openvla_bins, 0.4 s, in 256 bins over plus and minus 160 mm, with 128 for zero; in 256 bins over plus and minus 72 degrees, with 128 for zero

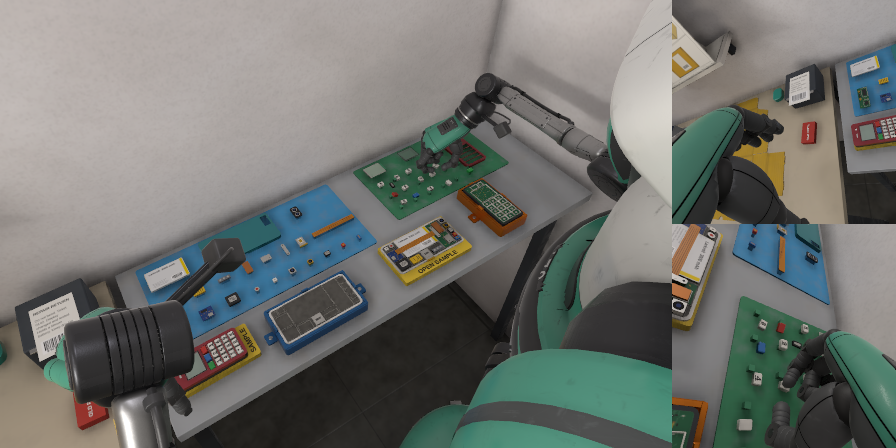R 236 -123 1126, 4 65 76, -98 18 -10, 6, tips 17 31 106, 18 62 108, 6 43 74, -10 40 66, -21 39 59. L -202 156 501, 4 66 75, 83 40 -39, 96, tips 15 12 123, 21 -106 124, 4 -106 125, -12 -107 122, -28 -104 102. Base. Camera 812, -3 -66 -75

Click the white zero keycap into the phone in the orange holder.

109 119 136 130 170 178 18 128 128 128 128 128 128 128 128 128 128 128 128 128 128 128 128 128 128 128 128 128 255 128 128 128 128 128 128 128 128 128 128 128 128 128 128 128 128 128 128
